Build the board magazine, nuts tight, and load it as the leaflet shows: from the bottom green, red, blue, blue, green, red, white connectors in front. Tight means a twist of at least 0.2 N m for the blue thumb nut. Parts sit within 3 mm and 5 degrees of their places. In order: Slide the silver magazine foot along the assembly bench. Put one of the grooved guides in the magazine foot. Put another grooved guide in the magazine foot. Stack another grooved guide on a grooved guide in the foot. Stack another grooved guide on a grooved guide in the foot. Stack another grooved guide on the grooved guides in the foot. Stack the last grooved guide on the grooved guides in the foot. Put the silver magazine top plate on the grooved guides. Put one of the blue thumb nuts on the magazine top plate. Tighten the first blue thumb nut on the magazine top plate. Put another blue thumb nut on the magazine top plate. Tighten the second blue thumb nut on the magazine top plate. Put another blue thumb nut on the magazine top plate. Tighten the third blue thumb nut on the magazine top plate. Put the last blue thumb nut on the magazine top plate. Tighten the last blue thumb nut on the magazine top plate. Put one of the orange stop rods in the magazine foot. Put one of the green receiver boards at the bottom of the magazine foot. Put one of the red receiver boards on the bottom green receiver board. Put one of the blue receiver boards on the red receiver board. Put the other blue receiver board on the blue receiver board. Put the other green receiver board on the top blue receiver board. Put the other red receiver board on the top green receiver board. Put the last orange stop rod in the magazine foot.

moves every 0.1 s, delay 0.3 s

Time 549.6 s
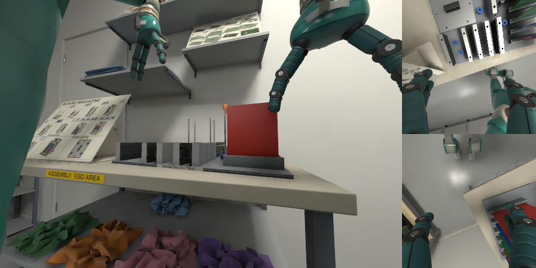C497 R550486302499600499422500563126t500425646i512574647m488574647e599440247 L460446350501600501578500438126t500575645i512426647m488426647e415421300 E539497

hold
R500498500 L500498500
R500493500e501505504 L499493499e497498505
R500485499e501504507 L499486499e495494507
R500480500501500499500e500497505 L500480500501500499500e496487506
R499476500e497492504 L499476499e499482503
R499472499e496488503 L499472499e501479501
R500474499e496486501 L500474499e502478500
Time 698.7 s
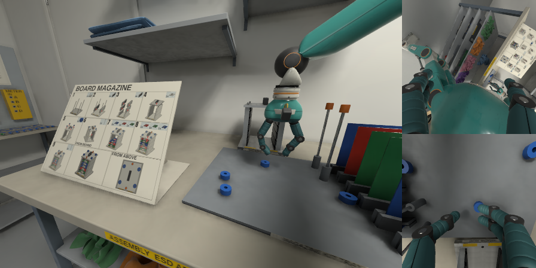C516 R557543343501600500407501536032t500475646i512524647m488524647e610444308 L442538157520558579474425561126t500575645i512426647m488426647e503507091 E454516

R495493504500480500500
R494492505500472500500
R494491505500467500500
R494493505500465499500
R495496504500464499500
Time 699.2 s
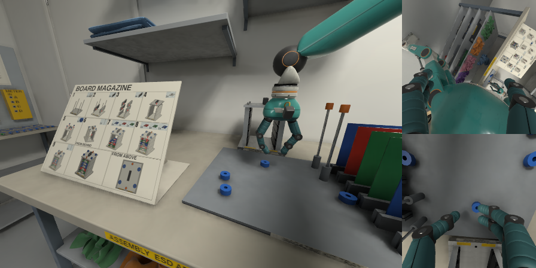C516 R556541344501600500401501515032t500475646i512524647m488524647e610445309 L442538157520558579474425561126t500575645i512426647m488426647e503507091 E454516

R496499503500466500500
R497502503500469500500
R498510502500478500500
R499515501500488500500
R499511500500494500500
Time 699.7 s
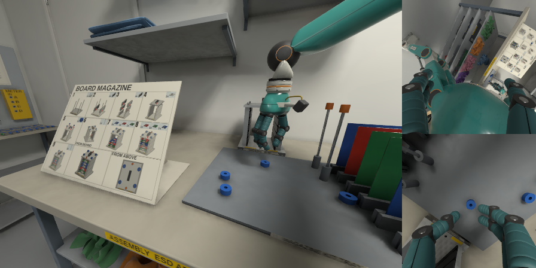C516 R553539346501600500412501452032t500475646i512524647m488524647e609446310 L442538157520558579474425561126t500575645i512426647m488426647e503507091 E454516

hold
hold
hold
R501512500499501500500
R501523501
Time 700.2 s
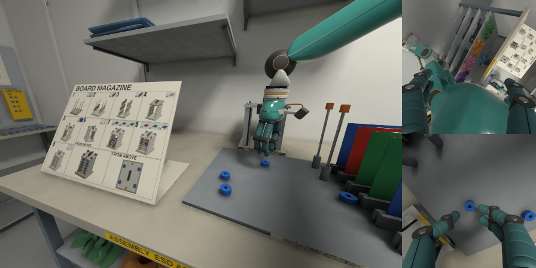C516 R553543347501600500422501437032t500475646i512524647m488524647e608448312 L442538157520558579474425561126t500575645i512426647m488426647e503507091 E454516

R500525501
R500521501
R500512500
hold
hold
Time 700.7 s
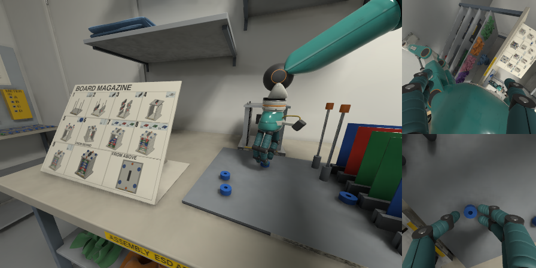C516 R553553347501600499422500438032t500475646i512524647m488524647e606453316 L442538157520558579474425561126t500575645i512426647m488426647e503507091 E454516

R499501500t500505500i500495500m500495500
R499502500t500506500i500494500
R500502500t500506500i500494500m500495500
Rt500506500i500494500m500494500
Rt500506500i500494500m500495500
Rt500501500i500494500m500494500
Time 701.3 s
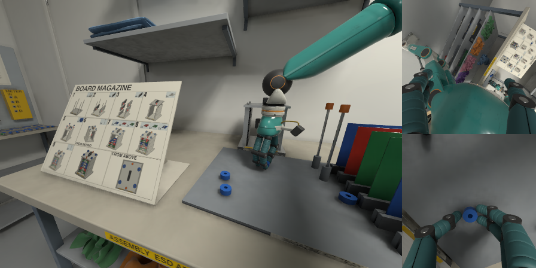C516 R553554347501600499422500438023t500480646i512519647m488520647e606454316 L442538157520558579474425561126t500575645i512426647m488426647e503507091 E454516

Rt500505498i500496499m500497499
Rt500512494i500491496m500491496
Rt500520491i500487494m500487494
R500500500t500521491i500485494m500486494
R500497500i500485494
R500486500m500486495
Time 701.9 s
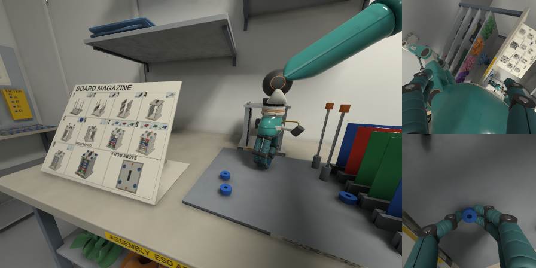C516 R553554347501600499422500438016t500483645i512516647m488516647e606454316 L442538157520558579474425561126t500575645i512426647m488426647e503507091 E454516

R502474501
R511467506m500485494
R520463512e510482481
R527461515e511484479
R529460516
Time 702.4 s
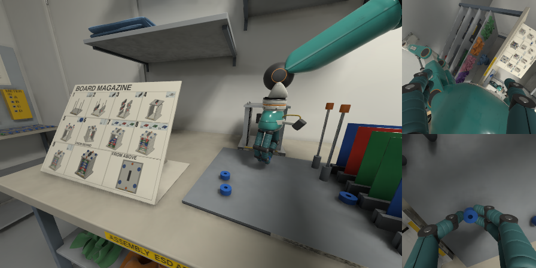C516 R554547347501600499422500438015t500484645i512516647m488516647e608448312 L442538157520558579474425561126t500575645i512426647m488426647e503507091 E454516

R530459517
R529458517
R529459517
R529459518
R524460524
